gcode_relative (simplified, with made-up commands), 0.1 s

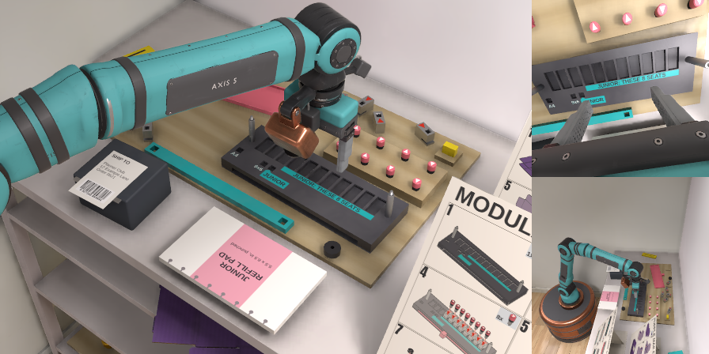R 762 -276 937, -1 0 -100, -6 -100 0, 86. Camera -61 -721 1820, 59 39 -71, 55 -84 -1

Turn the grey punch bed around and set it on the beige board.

G91 G1 X3.3 Y2.1 Z-5.0 A0.0 B0.0 C-0.2 S86.0
